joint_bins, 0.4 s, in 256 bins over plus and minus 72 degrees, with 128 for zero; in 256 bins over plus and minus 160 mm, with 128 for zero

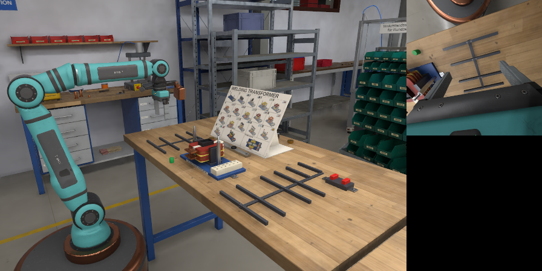R joints 19 -18 107 0 90 0, 448 -136 164, 0 0 -100, 34 94 0, 110. Base. Camera -459 -1185 495, 72 62 -31, 64 -76 -3

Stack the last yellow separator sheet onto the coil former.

128 128 128 128 128 128 255 147 208 128
